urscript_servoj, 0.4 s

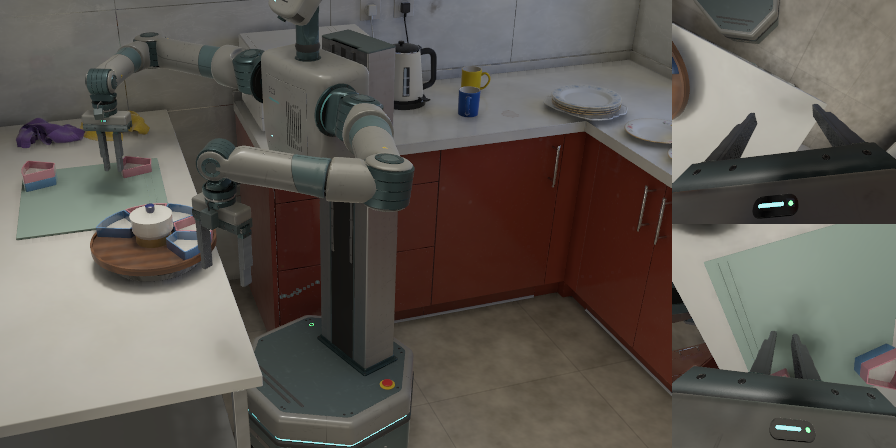R joints 81 78 -80 124 -91 92 -1, 450 -433 108, 0 0 -100, 73 -68 0, 28. L joints 99 62 -91 111 -83 95 -116, 544 372 180, 0 0 -100, -26 97 0, 104. Torso joints 675. Base. Camera 1265 1701 1104, -53 -70 -48, -79 61 0
servoj([1.4207, 1.3624, -1.4023, 2.1661, -1.5845, 1.6045, -0.0233]) # right
rq_move(199) # right
servoj([1.7324, 1.0859, -1.5874, 1.9350, -1.4565, 1.6599, -2.0275]) # left
rq_move(47) # left
set_torso([0.675])
set_base([0.000, 0.000, 0.0000])

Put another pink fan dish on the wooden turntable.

servoj([1.3474, 1.6130, -1.4084, 2.1209, -1.5918, 1.5147, -0.4609]) # right
servoj([1.7321, 1.0847, -1.5879, 1.9337, -1.4573, 1.6604, -2.0277]) # left
set_base([0.000, 0.000, -0.0003])
